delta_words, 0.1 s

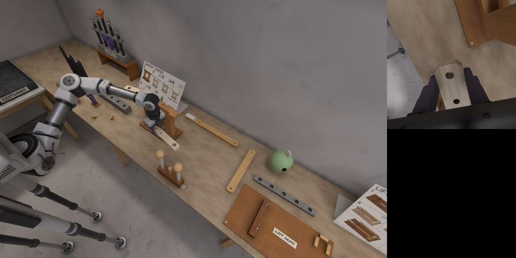R -175 821 617, 1 100 0, 69 0 72, 39. Base. Camera 1050, 4 79 61, 100 -5 0

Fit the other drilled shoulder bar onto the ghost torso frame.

R up 52 away 35 cw 3 close 10
